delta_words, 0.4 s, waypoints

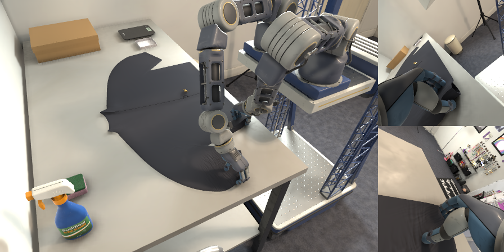R 159 730 558, 0 100 0, 75 0 -66, 47, tips 12 -1 105, 17 57 105, 4 61 105, -10 59 102. L 222 729 847, 9 99 10, 52 4 -85, 39, tips 13 -12 104, 18 -60 105, 4 -66 105, -10 -61 102. Camera 743, 0 67 74, 100 1 0

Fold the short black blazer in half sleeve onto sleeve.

R left 5 down 2 away 5 tipaway 0 close 5t501498500i500492500m500492500r500492500 L left 3 down 2 away 4 tipaway 0 close 8t500499500i500507500m500507500r500507500
